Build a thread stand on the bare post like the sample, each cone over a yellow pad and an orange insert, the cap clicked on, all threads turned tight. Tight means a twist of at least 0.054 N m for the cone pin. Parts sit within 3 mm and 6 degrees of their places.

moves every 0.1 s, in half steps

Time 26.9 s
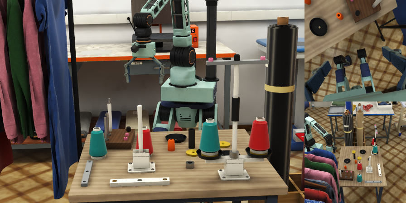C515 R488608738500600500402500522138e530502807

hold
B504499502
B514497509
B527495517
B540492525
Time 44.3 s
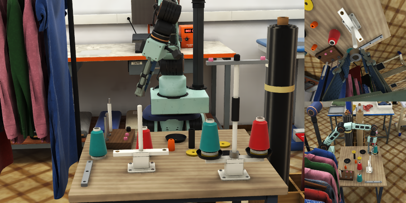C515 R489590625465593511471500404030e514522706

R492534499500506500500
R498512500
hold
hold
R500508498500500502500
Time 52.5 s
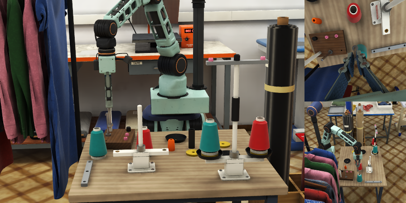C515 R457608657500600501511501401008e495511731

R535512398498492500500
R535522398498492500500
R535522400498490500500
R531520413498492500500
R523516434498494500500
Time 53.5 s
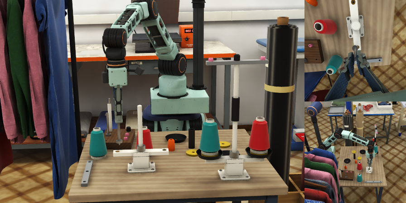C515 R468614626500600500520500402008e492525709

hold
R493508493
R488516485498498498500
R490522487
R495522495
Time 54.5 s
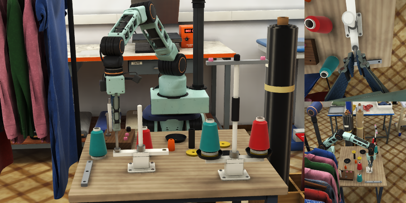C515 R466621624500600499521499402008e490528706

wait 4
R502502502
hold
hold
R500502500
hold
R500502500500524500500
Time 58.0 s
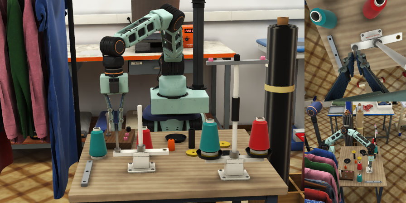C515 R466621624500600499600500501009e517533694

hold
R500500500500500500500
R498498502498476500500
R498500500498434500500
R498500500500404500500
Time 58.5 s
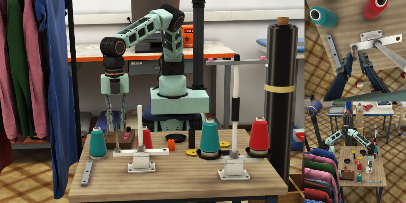C515 R466621624501600499598500519019e516532695

R498498498500394502500
R500498500498396502500
R502500500498394500500
R500500500500394500500
R500500500500394500500
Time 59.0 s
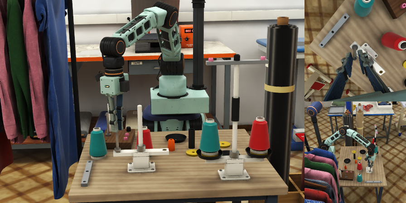C515 R466621624501600499546501589019e510530698

R500500500500394500500
R498500500498394500500
R500500500498394500500
R500500500498394502500
R500500500500394502500
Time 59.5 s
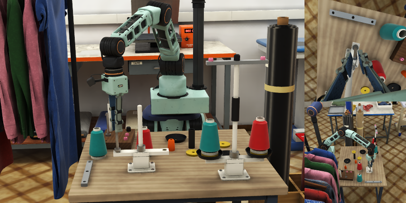C515 R466621624501600499451501587019e504528701

R500500500500394502500
R500500500500394500500
R500500502500394500500
R498500500500394500500
R500500500498394500500
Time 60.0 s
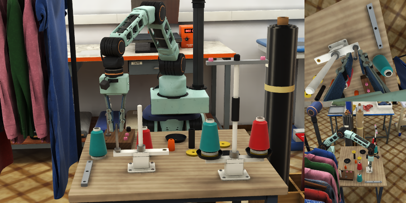C515 R466621624501600500400501506019e499528703

R500500500498394500500
R500500500500392502500
R500500500500394502500
R500500500500394500500
R500500500498396500500
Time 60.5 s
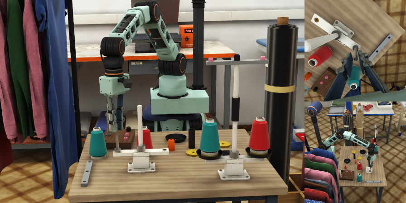C515 R466621624500600500449500414019e493528705

R500500500498394500500
R500500500500392502500
R500500500500394502500
R500502500500394500500
R498500502500394500500
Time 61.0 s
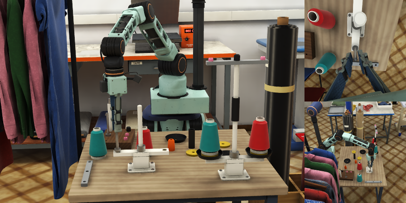C515 R466621624500600499545499411019e487529707

R500500500500416500500
R502500500500460500500
hold
hold
hold
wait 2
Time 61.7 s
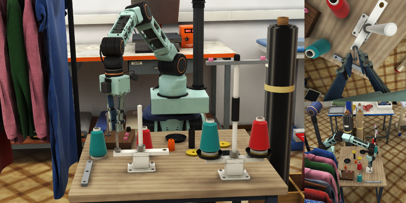C515 R466621624501600500575499433019e485530708

hold
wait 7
R498500500500500500481
hold
hold
hold
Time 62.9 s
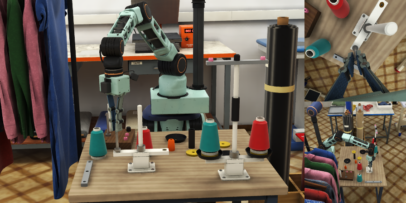C515 R466621624501600500575499433009e485530708

hold
hold
R500500500500508500500
R500500500500544500500
R500500500500582500500
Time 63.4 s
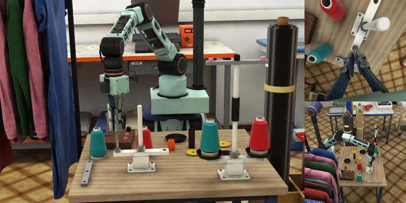C515 R466621624501600500557499418008e486529707

R500500500500602500500
R502500500500606500500
R502500500500606500500
R500500500502604500500
R500500500502606500500
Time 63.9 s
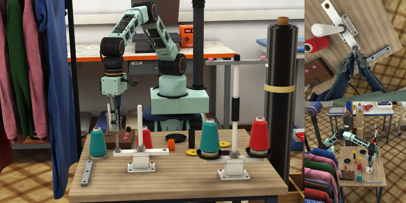C515 R466621624500600500472500404008e492528705

R500500498500606500500
R500500500500606500500
R500500500500606500500
R500500500500606500500
R502500500500604500500
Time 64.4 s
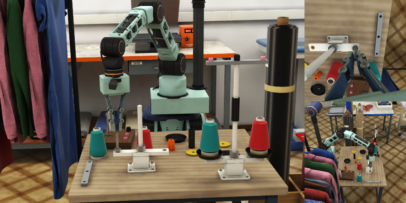C515 R466621624500600500404500471008e497528703

R502500500502606500500
R502500500502606498500
R502502500500608498500
R502502500500608500500
R502502500500606500500
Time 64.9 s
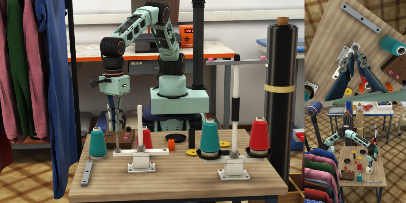C515 R466621624500600500431500572008e503528701

R502502500500606498500
R502502502500604498500
R502502500502606498500
R502502500502606498500
R504502499500606500500
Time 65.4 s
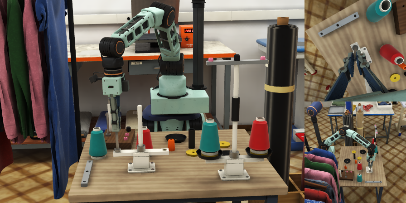C515 R466621624501600500522500598008e508530698

R502502500500606500500
R502502500502608500500
R502502500502606500500
R502502502500606500500
R502502502500606498500
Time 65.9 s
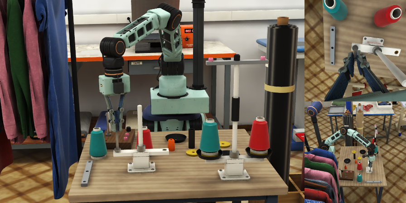C515 R466621624500600499594500533008e514532696

R502502500502596498510e522516485
R502502500502560500500
R502502500
R498500500500504500500
R498500500500494500500
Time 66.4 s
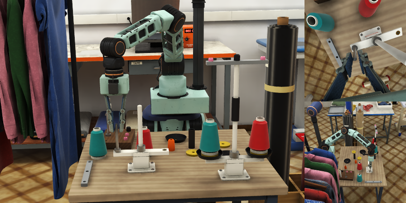C515 R466622624500600500600500497018e517534693

R500500500500456500500
R500500500500416500500
R498500500500398500500
R498500500500396500500
R500498500498396500500
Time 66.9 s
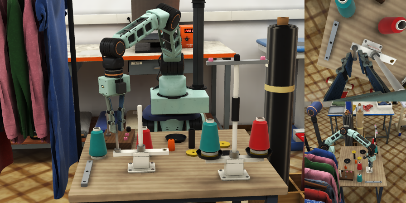C515 R466622624500600500572500570018e513532695

R500498500498396500500
R500500500500396500500
R500500500500396500500
R500500500500394500500
R500500500498396500500
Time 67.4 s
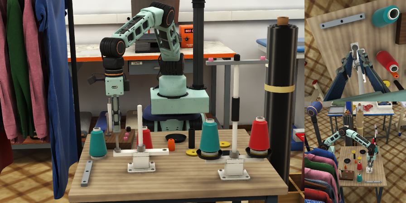C515 R466621624500600500491500600018e507530698

R500500500498398500500
R500500502500396500500
R500500500500396500500
R500500500500396500500
R500500500500396500500
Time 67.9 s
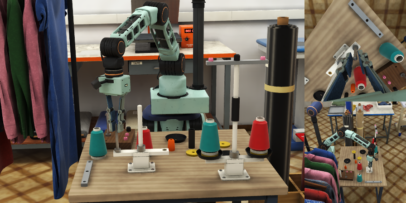C515 R466621624500600500408500540018e502528701

R500500500500396500500
R500500500500396500500
R500500500498396500500
R498500500498396500500
R498500500500394502500
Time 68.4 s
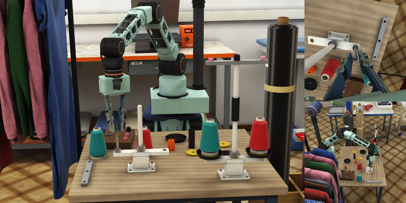C515 R466622624500600500416500446018e496528704

R500500500500396502500
R502500500500398500500
R500500500500398500500
R500500500500398500500
R500500500500398500500
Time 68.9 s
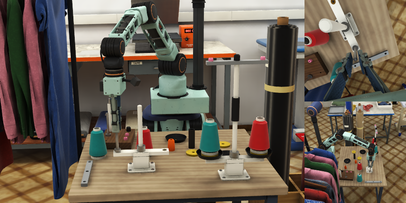C515 R466621624500600500498500400018e491528705

R500500500500394500500
R500500500500396500500
R500500500500402500500
R500500500500428500500
R500500500500458500500
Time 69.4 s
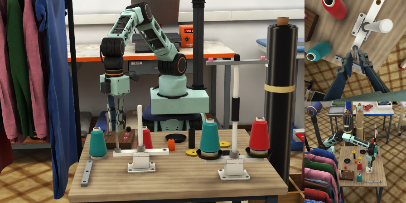C515 R466621624500600500571500430018e485530707

R500500500500482500500
hold
hold
R500502500500500500481
hold
R500500500
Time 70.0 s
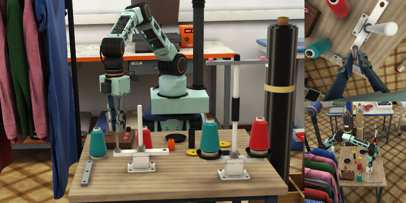C515 R466622624500600500575500434011e485530707

hold
hold
hold
R500498500500508500500
R500500500500544500500
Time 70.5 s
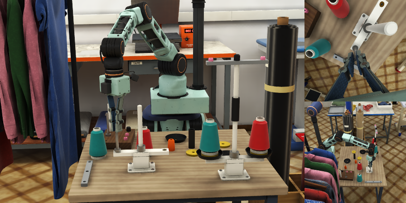C515 R466622624500600500573500432008e485530707

R500500500500584500500
R500500500500602500500
R500500500500606500500
R500498500500606500500
R500500500500606500500
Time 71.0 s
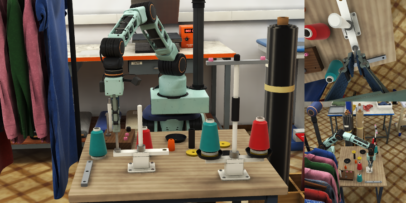C515 R466622624501600500493500400008e490529706

R500500500500608500500
R500500500500606500500
R502500500500606500500
R502500500500606500500
R500500500502606500500
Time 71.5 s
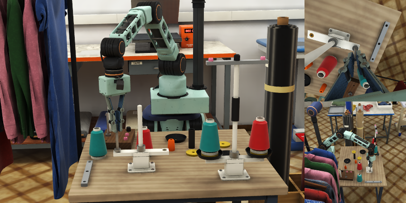C515 R466622624500600500417500444008e496528704

R500500500502604500500
R500500500500604500500
R502500502500606500500
R502500500500608498500
R502500500500606498500
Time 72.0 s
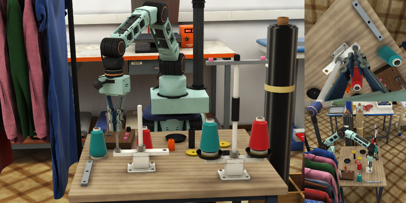C515 R466622624500600500408500540008e502528701

R502500500500604498500
R502500500500604500500
R502500500502606500500
R502500500502608498500
R502500500500606498500
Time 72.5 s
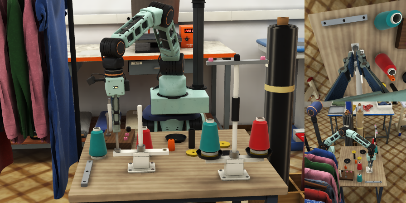C515 R466622624500600500492500600008e507530698

R502500500500608500500
R502502500502606500500
R502502500502606500500
R502502500500604500500
R502502502500606500500
